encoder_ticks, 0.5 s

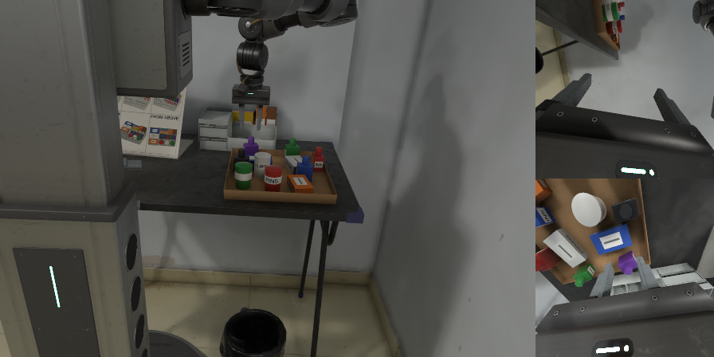R joints 89 43 -108 110 -72 -11 159, 483 -296 855, 7 -1 -100, 5 100 0, 40. L joints 9 28 -122 118 46 0 -114, 81 -57 826, 30 -95 -9, -30 -18 94, 110. Torso joints 743. Base. Camera -674 -302 1193, 91 -5 -41, -2 -100 6
3055,2532,824,3300,1233,1921,3857,40,2146,2372,662,3396,2569,2049,748,110,743,0,0,2048

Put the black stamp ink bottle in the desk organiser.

3014,2526,823,3419,1209,1887,3981,37,2146,2372,662,3395,2569,2050,748,110,743,0,0,2048
